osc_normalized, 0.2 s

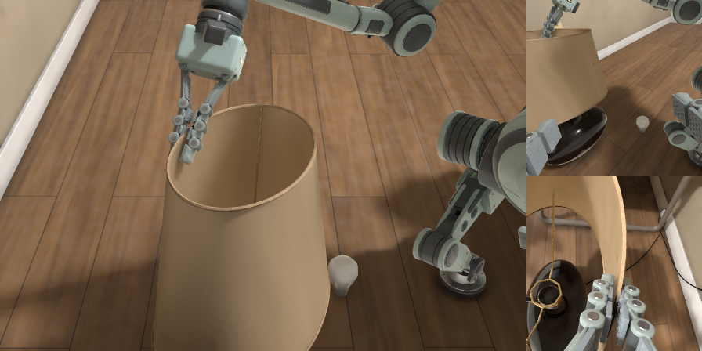R 691 -353 476, 64 26 -72, 48 -87 12, 3. L 480 53 493, -3 -95 -32, -99 -1 11, 116. Camera 1136 229 976, -57 -56 -60, -70 71 1

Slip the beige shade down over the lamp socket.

[0.007, -0.016, -0.065, 0.000, 0.000, 0.000, 1.00, 0.000, 0.000, 0.000, 0.000, 0.000, 0.000, -1.00]
